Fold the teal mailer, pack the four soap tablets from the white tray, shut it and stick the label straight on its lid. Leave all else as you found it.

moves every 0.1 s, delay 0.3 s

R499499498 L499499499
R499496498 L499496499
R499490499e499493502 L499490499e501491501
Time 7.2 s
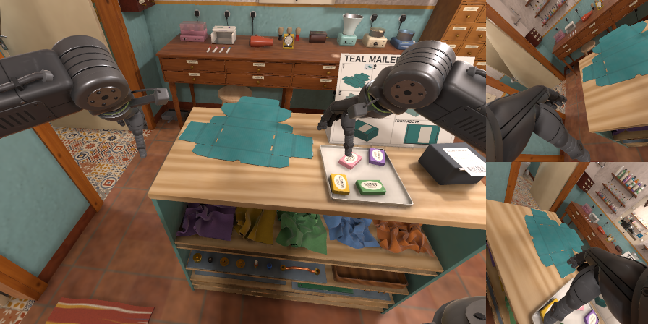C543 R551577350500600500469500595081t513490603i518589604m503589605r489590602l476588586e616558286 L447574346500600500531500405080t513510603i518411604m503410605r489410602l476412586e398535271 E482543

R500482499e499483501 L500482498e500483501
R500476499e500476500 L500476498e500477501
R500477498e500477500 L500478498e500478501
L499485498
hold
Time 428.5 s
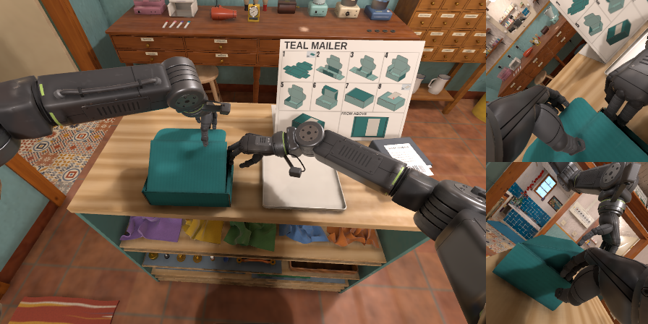C550 R496620349446584507417446511020t512522605i520554605m506557605r492534555l482533550e589586292 L478602359498599486487486402060t512497604i518424605m503425605r489424602l477423591e411548303 E500550

L499507499485500502500e520486507
Ri500501500 L499509497485500502500e519489506
Rm500498501 L499510494485500502500e519491506
L498512489489500501500e512493504
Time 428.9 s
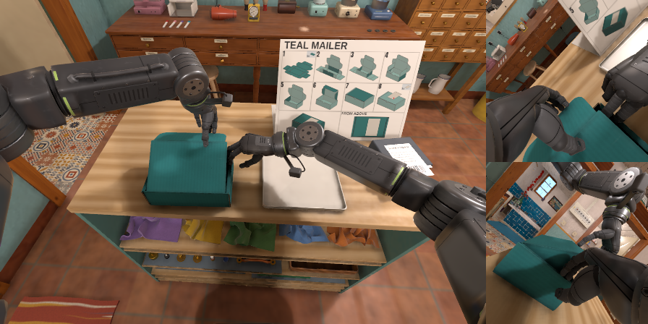C550 R496620349446584507417446510021t512522605i520556606m506557605r492534555l482533550e589587292 L478604359496595470488470405060t512497604i517424605m504424605r489424602l477423591e416545305 E500550

L498512484495500500500
L497511481503500499500i501502501m499502501
L497509480508500499500m499503501
Rm499497502 L497508481512500499500
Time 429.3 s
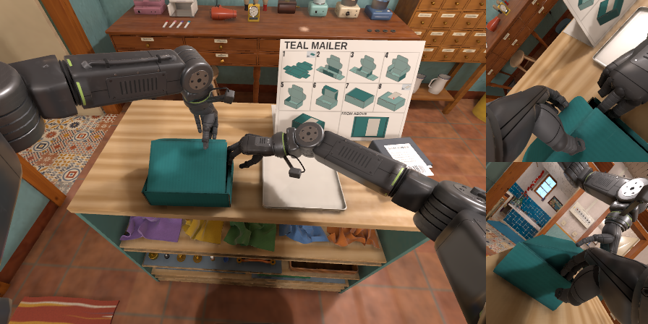C550 R496620349446584507417446510022t512522605i520557605m505557604r492534555l482533550e589587292 L478607357494590456488456411061t512497604i517424605m504423605r489424602l477423591e421542307 E500550

L498506482513500498500i500505500m500504500
L499506485511500498500m500504499
Lt500492500i500503500m500501499r500503500l500502501
Ri500499500m500498502 Lt501489501
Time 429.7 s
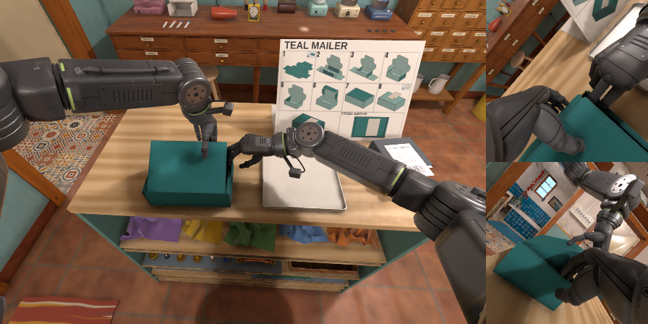C550 R496620349446584507417446510022t512522605i520557605m505557604r492534555l482533550e589587292 L478610353494591459488459410062t512497604i518422605m503422606r489424602l477423591e417541305 E500550

L499502497
L499502498501500500500t501492500
Lt501494500m500503500
Li499505501
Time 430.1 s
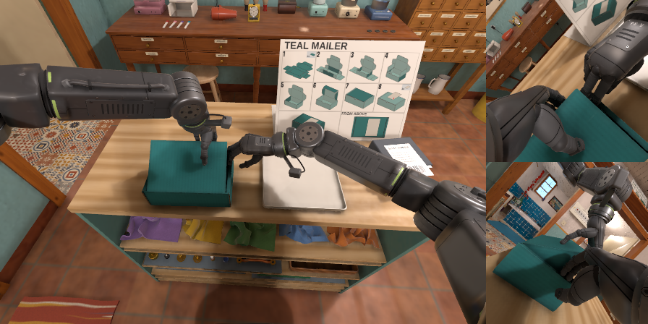C550 R496620349446584507417446510021t512522605i520557606m505556605r492534555l482533550e589587292 L478611350496595469488469406062t512497604i518422605m503423605r489426602l477424591e414540303 E500550

Lt501496500i499503501m500501500r500501500
Rm501498502 L499503499502500500500t501498500i500502500
Rm501498501 L499507499504499499500t501499500i500502500
L499510499507499499500
L499512499510499499500t501499500i500502500m500501500r501500500
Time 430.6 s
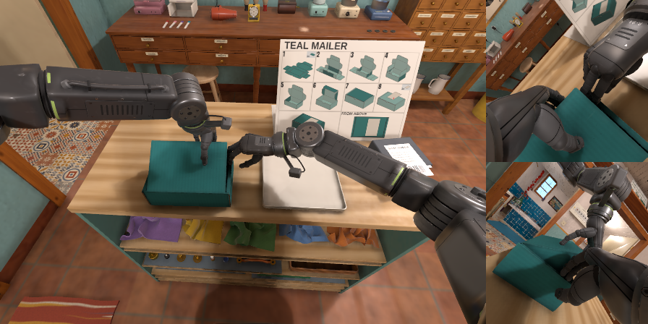C550 R496620349446584507417446510021t512522605i520556606m505556605r492534555l482533550e589587292 L478611349495595470488470406059t512494604i518421605m503422605r489426602l477425592e414540303 E500550

L499511498512500498500r501500500
L499510498512500498500r499500500
L499509498510500498500t501499501i500502501m500501500r499500500
Rm499497500
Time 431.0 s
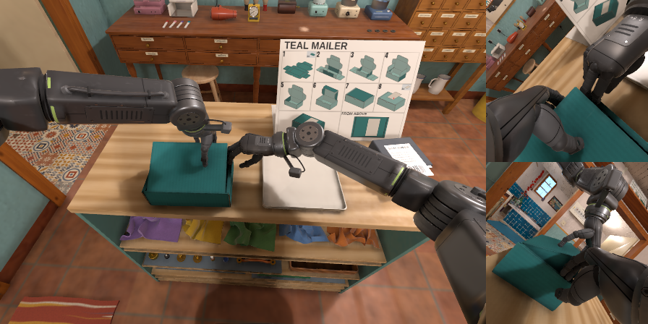C550 R496620349446584507417446510021t512522605i520556606m506556605r492534555l482533550e589587292 L478613350496597475488474404061t512495604i518420605m503422605r490425602l477425592e413541303 E500550

Li500501500
Lt502496501i500502500m500501500l500498499
L498506499t502491501i500504500m500502500r500501500
Rm500497500 Lt502486500i500506500m500503500l500499500
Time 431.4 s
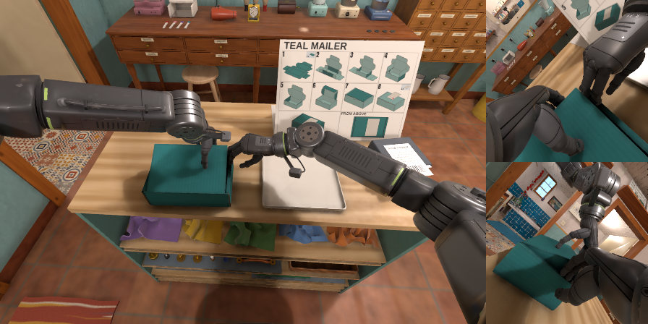C550 R496620350446584508417445510021t512522605i520556606m506557606r492534555l482533550e588587293 L478614350497599484488484402062t511497604i518421606m503422605r489424602l477425592e411542303 E500550

Lt502486500r501502500l500501500
L498504502503500499500t502488500e500500500
L498501507505501499500t502491500i500504500r500501500
Rm500496499 L498500512508501499500t502492500i500503500m500501500
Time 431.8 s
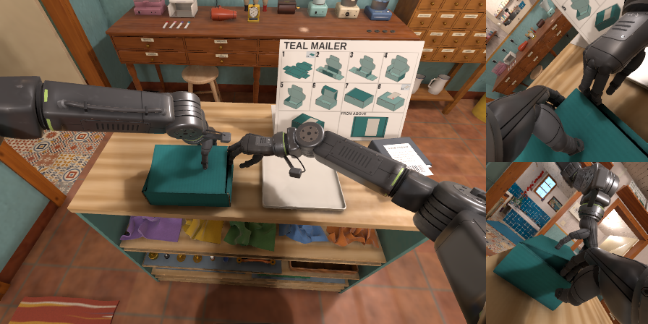C550 R496620350446584507417445510021t512522605i520556606m505557606r492534555l482533550e588587293 L478614350498599485488485402060t511496604i518423605m503423605r489425602l477425592e411542303 E500550

L499500517511501499500t502492500l500501500
L499503520513500498500t501495501r500498500l500496499
L499508519515500497500t500496500i500499500l500498500
L500513516516500497500t502494501l500498500
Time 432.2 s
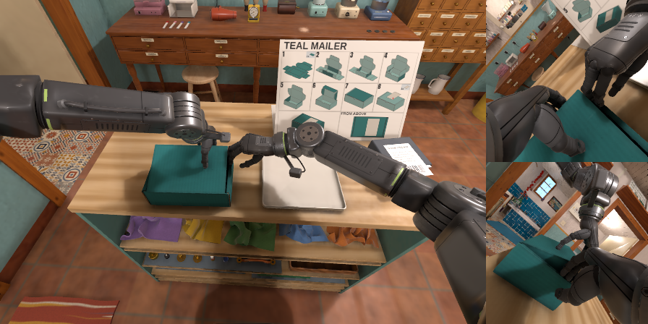C550 R496620350446584507417445510021t512522605i520556606m505557606r492534555l482533550e588587293 L478614352498599488488488401061t512499604i518426605m503425605r489426602l477427592e411541303 E500550

Rm501496499 L499517512515500498500t502490501l500499500
L499517509513500498500t503486501
Lt502488500
L500504500
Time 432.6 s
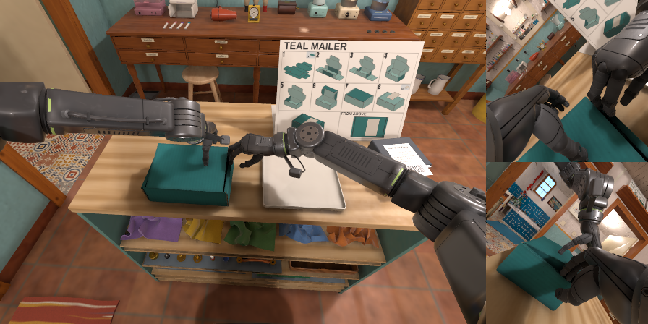C550 R497620350446584508417445511021t512522605i520556606m505557606r492534555l482533550e588587293 L478615357500600501488501401069t511506604i518425605m503425605r489424602l477424591e411543303 E500550

Lt501491500
Rm500495500
Lt502492501
hold
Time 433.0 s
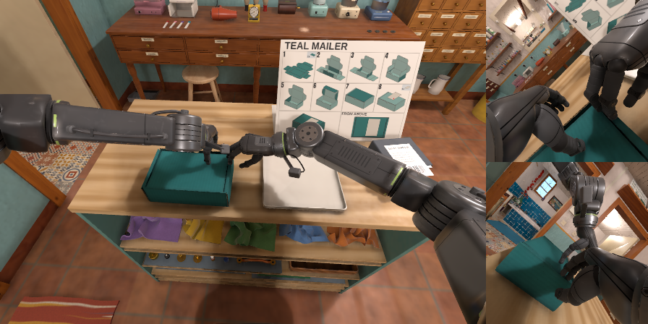C550 R496620350446584507417446510021t512522605i520556606m506557605r492534555l482533550e589587293 L478617359501600509488509401060t512498604i518425605m503425605r489424602l477423591e411547303 E500550

hold
R501496498m500495501 L500492501e499494499
R504487498 L497480501502501500500e495486496
R510481497 L483474499503507500500e480482486
R518479495 L466474493502514499500t500503500
R523480492m500502500 L453478489502520499500t499506500
R525482492m500504500 L445483488502524499500t499506500
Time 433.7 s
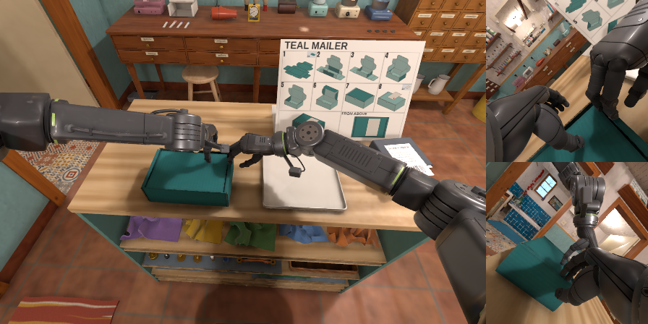C550 R496619349447584507416446510021t512522605i520556606m505556606r492534555l482533550e589586293 L478617358501600509488509401056t513493605i518425605m503425605r489424602l477423591e410546302 E500550

R526484494 L443485489502525499500
R527485495 L442486490501525499500e457495453
R527485495 L442486490501524499500e461501453
R526485494 L445485491502523499500e467509457
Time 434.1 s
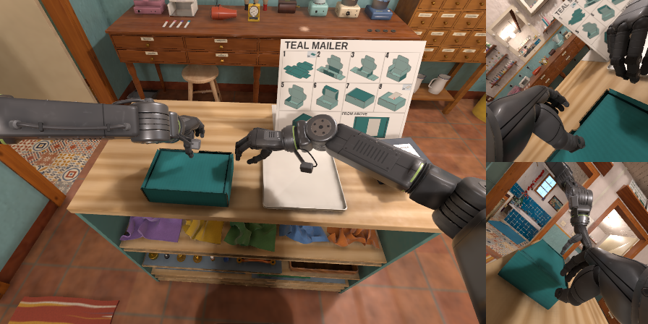C550 R503613347447585507416447511020t512522605i520556606m505554606r492534555l482533550e595582290 L467609356503599511471511405058t513495605i518425605m503425605r489424602l477423591e398541292 E500550

R519489495 L459488494502517499500
hold
hold
L498499499500502500500
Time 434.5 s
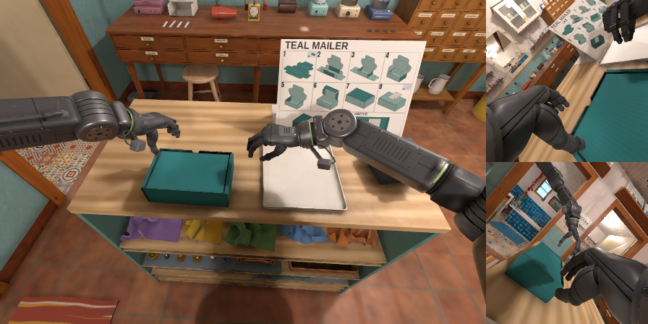C550 R511609346447585507416447511021t512522605i520556606m505556606r492534555l482533550e601580286 L449605353506599511448512416059t513496605i518425605m503425605r489424602l477423591e385540277 E500550

R502500499
hold
hold
R500499499
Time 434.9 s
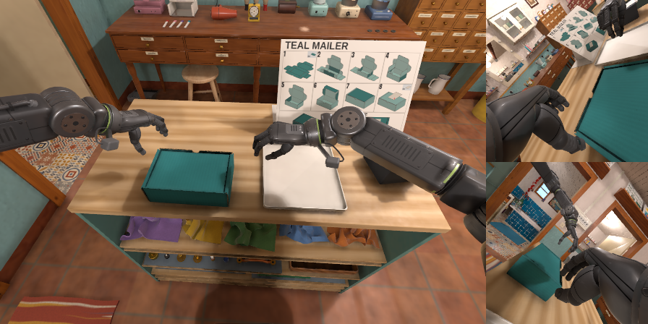C550 R513607346447585507416447510021t512522605i520556606m505556606r492534555l482533550e603579285 L443603353508599511440514421059t513496605i518425605m503425605r489424602l477423591e382542273 E500550

hold
hold
L502499498
hold
hold
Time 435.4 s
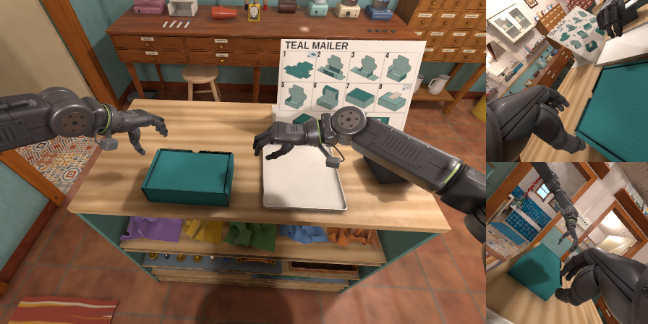C550 R514607346447585507416447511021t512522605i520556606m505556606r492534555l482533550e603579285 L443603353508599511440514421059t513496605i518425605m503425605r489424602l477423591e382542273 E500550

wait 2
E492500
E469499
E435497
E401495
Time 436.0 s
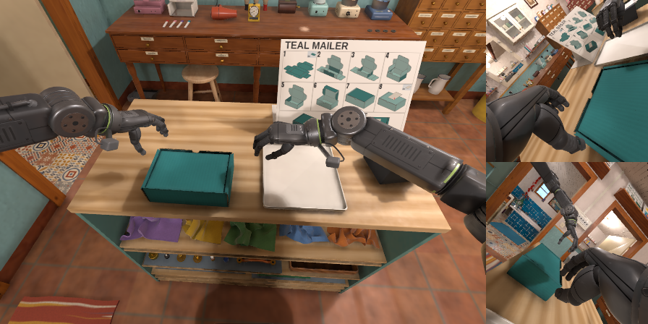C550 R514607346447585507416447511021t512522605i520556606m505556606r492534555l482533550e603579285 L444603353508599511440514421059t513496605i518425605m503425605r489424602l477423591e382542273 E500550

E378494
E371494
E383495
E412496
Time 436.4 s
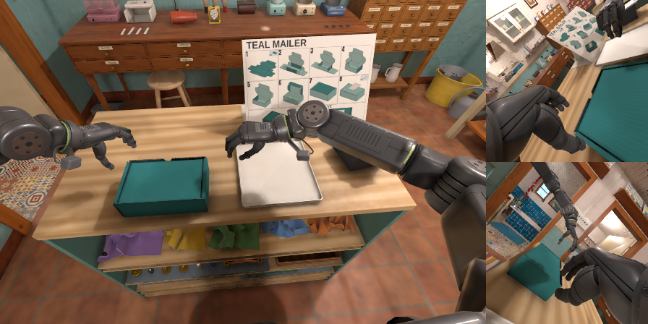C550 R490607346447585496415447493021t512522605i520556606m505556606r492534555l482533550e590579305 L420603338506599513457514411059t513496605i518425605m503425605r489424602l477423591e375542248 E488549

E448498
hold
hold
hold
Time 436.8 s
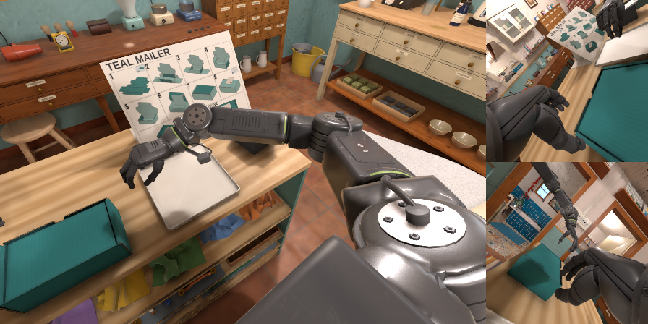C549 R440607329454585473427447457021t512522605i520556606m505556606r492534555l482533550e548580336 L381603292500599514501514401059t513496605i518425605m503425605r489424602l477423591e380543191 E462548

hold
hold
hold
R501498500e499496501 L501498499
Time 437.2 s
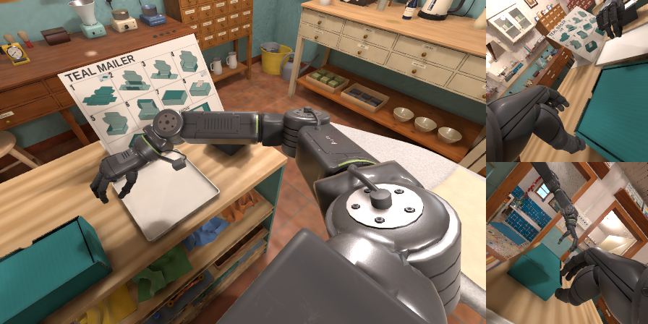C548 R428608321458585468433447448021t512522605i520556606m505556606r492534555l482533550e534580341 L374604277498599514513514402059t513496605i518425605m503425605r489424602l477423591e386543176 E455548

R501494500e499492501 L501494499e500495501
R501487500e499486501 L501487500e500488501
R501479499e499480500 L501479500e500481501
R501470499e499473500 L501470500e500474501
R501465499e499469501 L501464499e500470500
R501466499e499470500 L501466499e500470501
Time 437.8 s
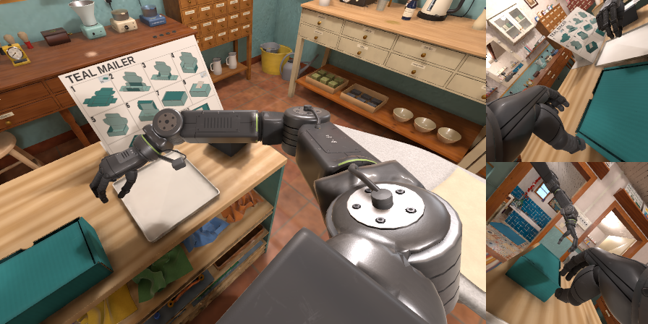C548 R428607321458585468433447448021t512522605i520556606m505556606r492534555l482533550e534579342 L374603276498599514513514402059t513496605i518425605m503425605r489424602l477423591e386543176 E455548

R501467499e499470500 L501467499e500470501
R501469499e499471500 L501470500e500470502
R501471500e499472500 L501471500e500472502
R501473500e499474500 L501473500e499473502
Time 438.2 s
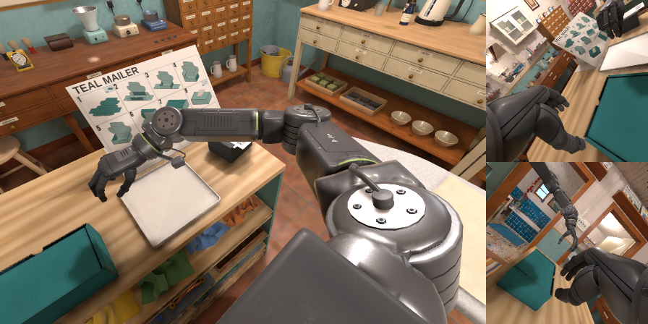C548 R428606321458585468433447448021t512522605i520556606m505556606r492534555l482533550e534579342 L373602276498599514513514402059t513496605i518425605m503425605r489424602l477423591e386543176 E455548

R501474500e499474500 L501473499e500474501
R501475499e499475499 L501475499e499475501
R501472499e499473500 L501472499e500472501
R501473499e499474499 L502473499e499473502
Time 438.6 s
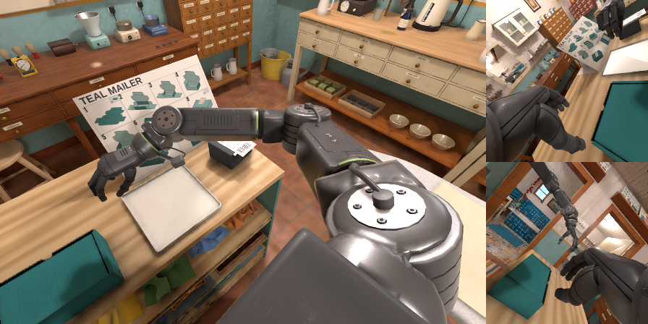C548 R428606321458585468433447448021t512522605i520556606m505556606r492534555l482533550e534579342 L373601276498599514513514402059t513496605i518425605m503425605r489424602l477423591e386543176 E455548

R501472499e499473499 L502472499e499471502
R502475499e499473499 L502475500e499472503
R501481500e498478499 L501481500e499476503
hold
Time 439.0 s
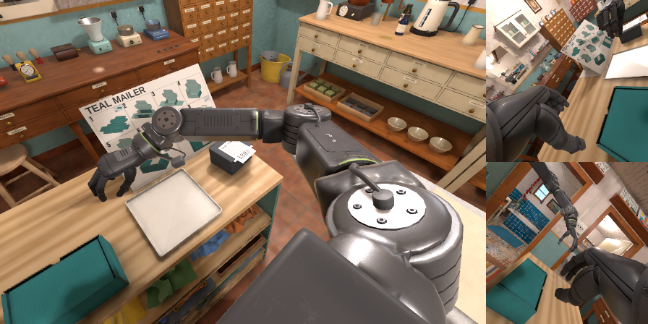C548 R428606321458585468433447448021t512522605i520556606m505556606r492534555l482533550e534579342 L373602276498599514513514402059t513496605i518425605m503425605r489424602l477423591e386543176 E455548

R501495500
hold
hold
hold
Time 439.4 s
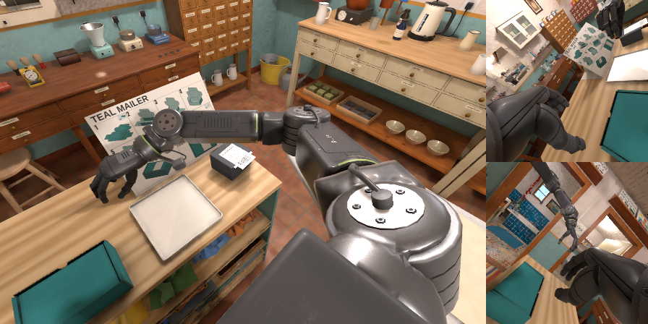C548 R428608321458585468433447448021t512522605i520556606m505556606r492534555l482533550e534579342 L373604276498599514513514402059t513496605i518425605m503425605r489424602l477423591e386543176 E455548

hold
R501499500500501500500
R500502502499503501500
R499507506498508502500e504510496
R498514512497513503500e509518492
R499520520496520504500e514526488
